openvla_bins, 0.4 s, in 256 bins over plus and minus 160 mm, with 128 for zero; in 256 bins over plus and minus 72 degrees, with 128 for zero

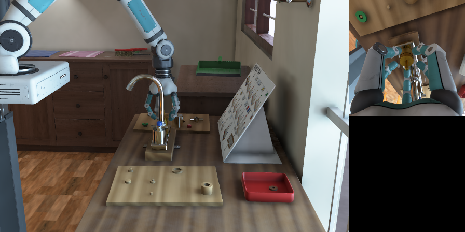R -41 -1 1533, 0 96 29, 30 28 -91, 50, tips 0 -33 146, 31 -10 146, 20 26 146, -19 27 147, -32 -10 146. Base. Camera 1352, 0 -95 -30

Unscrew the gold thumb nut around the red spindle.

128 129 128 128 128 128 68 128 132 128 125 129 128 126 125 128 131 125 128 131 129 128 128 128 128
